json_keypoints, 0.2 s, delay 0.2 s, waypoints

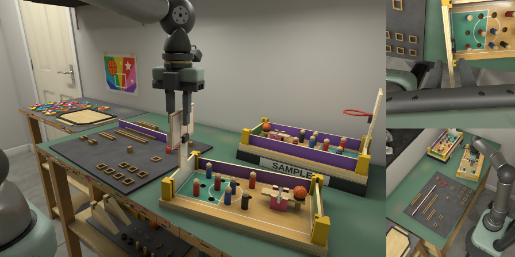R 380 -269 1054, 0 0 -100, 23 -97 0, 28. Base. Camera -37 -621 1221, 76 56 -33, 60 -80 1
{"arm": {"points": [379.5, -268.7, 1174.3, 374.2, -245.7, 1054.2, 385.3, -292.1, 1054.4]}, "base": [0.0, 0.0, 0.000]}

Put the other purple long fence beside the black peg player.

{"arm": {"points": [380.1, -269.9, 1184.3, 374.2, -245.7, 1064.5, 385.3, -292.1, 1064.1]}, "base": [0.0, 0.2, 0.000]}
